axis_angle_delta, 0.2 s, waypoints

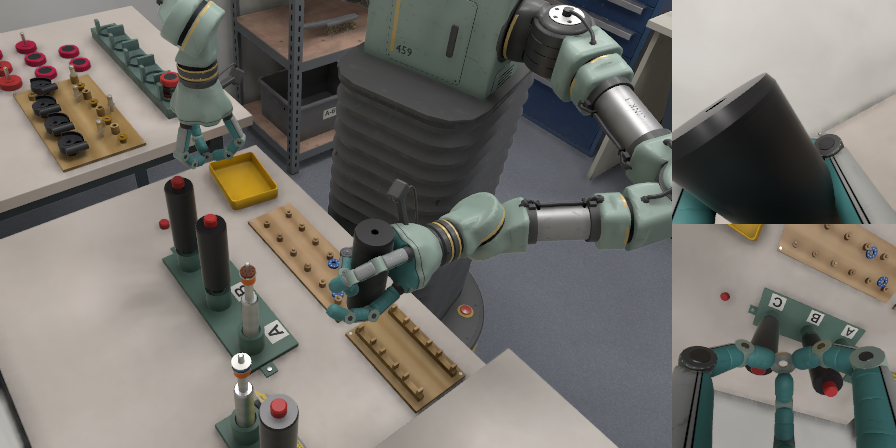R 520 -167 259, 1 0 -100, 41 91 1, 19, tips 0 -18 132, 15 8 132, -15 9 132. L 654 192 322, 92 -40 0, -40 -92 0, 30, tips 0 -15 123, 19 -14 147, -28 -14 147. Base. Camera 1047 434 871, -61 -39 -69, -59 81 7

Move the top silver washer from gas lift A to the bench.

right position: -2.9 -5.4 -0.1; rotation: -0.39 0.92 -0.01 0.4; gripper: 0.4; thumb: 0.0 0.4 -0.3; index: -0.4 -0.2 -0.2; middle: 0.5 -0.4 -0.4
left position: 0.0 0.0 0.1; rotation: 0.40 0.91 0.10 0.4; gripper: 3.6; thumb: 0.0 -1.3 -1.2; index: -0.1 1.6 -0.2; middle: -0.3 0.8 -0.1
base: 0.0 0.0 0.0
